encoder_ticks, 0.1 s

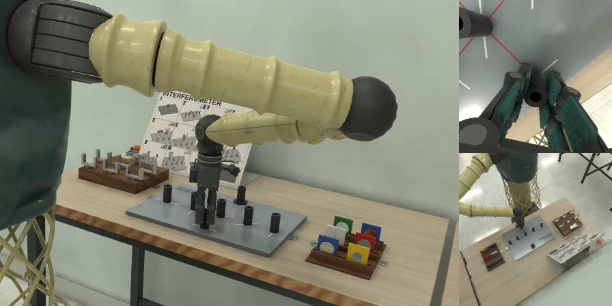R joints 77 61 73 129 67 73 -53, 513 -240 41, 0 0 -100, -82 -57 0, 21. Torso joints 822. Base. Camera -590 -910 590, 84 47 -28, 51 -86 9
2926,2747,2884,3514,2811,2875,1449,21,822,0,0,2048

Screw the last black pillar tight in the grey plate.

2910,2752,2903,3515,2809,2883,1733,0,822,0,0,2048
